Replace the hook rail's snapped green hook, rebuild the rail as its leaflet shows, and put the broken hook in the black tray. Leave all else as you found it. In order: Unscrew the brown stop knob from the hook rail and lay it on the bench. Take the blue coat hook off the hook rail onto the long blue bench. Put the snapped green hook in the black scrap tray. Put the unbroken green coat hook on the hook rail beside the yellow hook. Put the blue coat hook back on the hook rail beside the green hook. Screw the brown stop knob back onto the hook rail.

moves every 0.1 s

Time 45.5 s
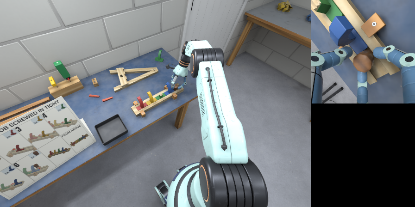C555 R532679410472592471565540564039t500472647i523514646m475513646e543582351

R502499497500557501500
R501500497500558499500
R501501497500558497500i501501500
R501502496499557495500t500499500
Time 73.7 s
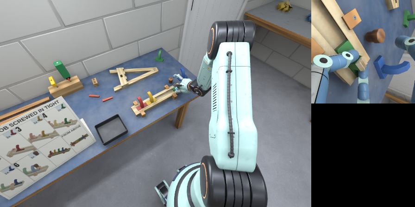C555 R536679414462564567552455573049t500483646i554531647m485509647e548557342

R518499511502501497500
R517499511
R516499511
R517499510
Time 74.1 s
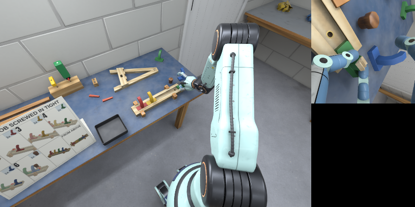C555 R544679419464564568552453572049t500483646i554531647m485509646e552559342

R517499510500500501500
R516500510
R515500510499500501500
R513500509499500502500
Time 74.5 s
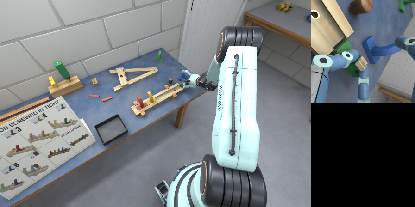C555 R551679423462564567552455572049t500483646i554531647m485510646e557561343

R508500505499500501500
hold
hold
hold
hold
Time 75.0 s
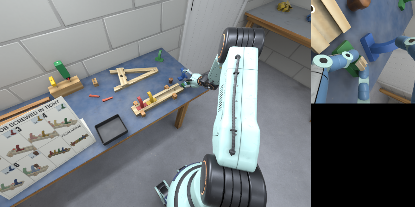C555 R552679424462564566553456573049t500483646i554531647m485510646e558562343

R500491493500501500500
R500481485499501500500
R492475476498501500500
R482474469497500501500
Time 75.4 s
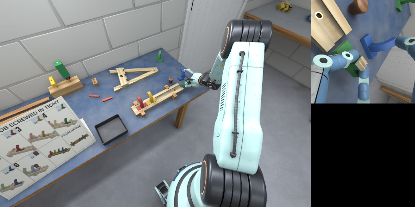C555 R551672418463565566554457573049t500483646i554531647m486510646e557554339

R473475466497498501500
R467480466497496500500
R463484466497495500500
R460487467498494501500
